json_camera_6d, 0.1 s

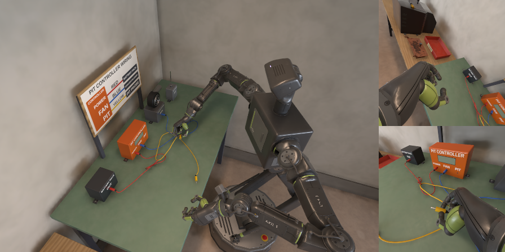R -54 75 1449, 5 100 8, -99 4 16, 2, tips 17 34 106, 18 57 108, 6 45 63, -10 43 57, -22 42 51. L -5 308 944, -57 -13 81, 64 -69 34, 12, tips 17 -28 106, 17 -66 108, 6 -44 74, -10 -40 66, -22 -39 59. Base. Camera 1963, 1 -71 -70
{"right": {"position": [-0.054, 0.075, 1.449], "rotation": [-0.154, 0.085, -0.984, -0.987, 0.036, 0.157], "gripper": 0.002, "thumb": [0.017, 0.034, 0.106], "index": [0.018, 0.057, 0.108], "middle": [0.006, 0.045, 0.063], "ring": [-0.010, 0.043, 0.057], "little": [-0.022, 0.042, 0.051]}, "left": {"position": [-0.005, 0.308, 0.944], "rotation": [-0.514, -0.714, -0.476, 0.640, -0.688, 0.341], "gripper": 0.012, "thumb": [0.017, -0.028, 0.106], "index": [0.017, -0.066, 0.108], "middle": [0.006, -0.044, 0.074], "ring": [-0.010, -0.040, 0.066], "little": [-0.022, -0.039, 0.059]}, "base": [0.000, 0.000, 0.000]}

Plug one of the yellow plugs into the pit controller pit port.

{"right": {"position": [-0.064, 0.076, 1.450], "rotation": [-0.296, 0.047, -0.954, -0.955, -0.046, 0.294], "gripper": 0.000, "thumb": [0.018, 0.042, 0.102], "index": [0.020, 0.050, 0.104], "middle": [0.006, 0.045, 0.063], "ring": [-0.010, 0.043, 0.057], "little": [-0.022, 0.042, 0.051]}, "left": {"position": [-0.005, 0.308, 0.944], "rotation": [-0.513, -0.714, -0.476, 0.640, -0.688, 0.342], "gripper": 0.012, "thumb": [0.017, -0.027, 0.107], "index": [0.017, -0.066, 0.108], "middle": [0.006, -0.043, 0.074], "ring": [-0.010, -0.040, 0.066], "little": [-0.021, -0.039, 0.059]}, "base": [0.000, 0.000, 0.000]}
